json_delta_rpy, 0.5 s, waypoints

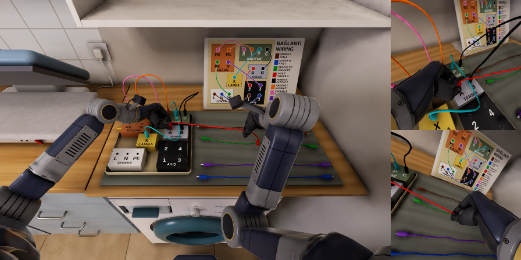R 483 -162 1028, 5 16 -99, 97 -25 0, 0, tips 14 41 126, 18 50 125, 6 45 62, -10 43 56, -22 42 51. L 568 102 972, -9 -60 -80, -98 18 -2, 0, tips 15 -38 123, 16 -58 125, 6 -45 63, -10 -43 56, -22 -42 51. Base. Head 0 48. Camera 112 1 1455, 67 0 -75, 0 -100 0

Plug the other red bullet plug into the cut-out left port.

{"right": {"position": {"x": -0.6, "y": -38.6, "z": -24.4}, "rotation": {"roll": -12.9, "pitch": 3.4, "yaw": -0.7}, "thumb": {"thumb_x": 1.8, "thumb_y": 13.0, "thumb_z": -3.5}, "index": {"index_x": 1.4, "index_y": -11.5, "index_z": -4.3}, "middle": {"middle_x": 0.0, "middle_y": 0.0, "middle_z": -0.1}, "ring": {"ring_x": -0.5, "ring_y": 0.4, "ring_z": -0.6}, "little": {"little_x": 0.4, "little_y": -0.1, "little_z": 0.0}}, "left": {"position": {"x": 0.2, "y": 0.4, "z": -1.8}, "rotation": {"roll": 0.1, "pitch": 0.0, "yaw": 0.0}, "thumb": {"thumb_x": 1.7, "thumb_y": -26.0, "thumb_z": -12.0}, "index": {"index_x": 5.9, "index_y": 28.2, "index_z": -14.0}, "middle": {"middle_x": -0.1, "middle_y": -0.2, "middle_z": 0.2}, "ring": {"ring_x": -0.1, "ring_y": -0.3, "ring_z": -0.3}, "little": {"little_x": 0.6, "little_y": 0.8, "little_z": 0.3}}, "base": {"forward": -0.1, "left": 0.0, "turn_left": 0.0}}
